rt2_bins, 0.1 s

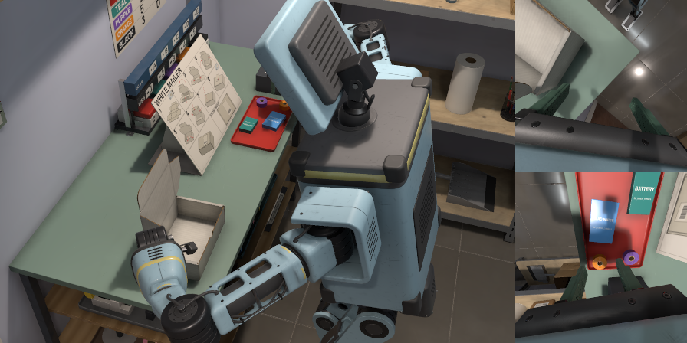R 422 -636 104, 5 -10 -99, 97 24 2, 53. L 428 270 97, 3 -16 -99, -50 86 -15, 110. Base. Camera -147 1141 1447, 26 -69 -68, -94 -35 1

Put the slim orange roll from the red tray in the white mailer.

0 128 118 118 132 132 114 133 128 128 128 128 128 128 0 128 128 128
